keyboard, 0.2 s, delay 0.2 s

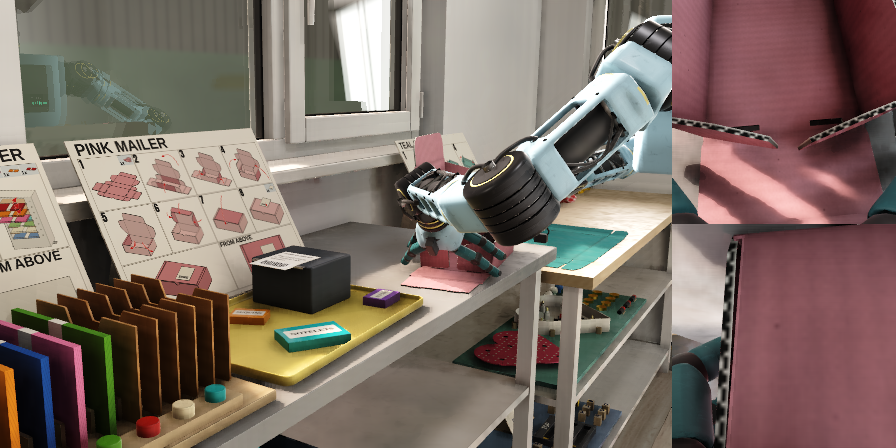R 302 309 1495, -70 60 39, -49 -1 -87, 21, tips 19 -17 130, 19 20 130, -19 13 128, -19 -15 129. L 219 321 1296, 35 71 61, 86 0 -50, 112, tips 18 89 117, 19 -88 117, -19 -89 117, -19 89 117. Base. Camera 344, 0 19 98, 100 0 0

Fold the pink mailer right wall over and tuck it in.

R> a1 f1 z6 thumb 0 -2 1 index 0 2 1 middle 0 2 0 ring 0 -2 1
